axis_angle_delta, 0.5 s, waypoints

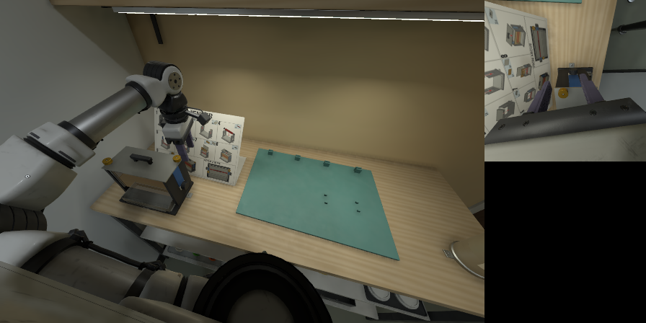R 588 289 245, 0 0 -100, -98 -20 0, 55. Base. Head 14 46. Camera 248 20 603, 67 17 -72, 24 -97 0

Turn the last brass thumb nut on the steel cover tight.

position: -1.4 -11.9 1.7; rotation: -0.95 0.28 -0.15 0.1; gripper: 7.0
base: 0.0 0.0 0.0
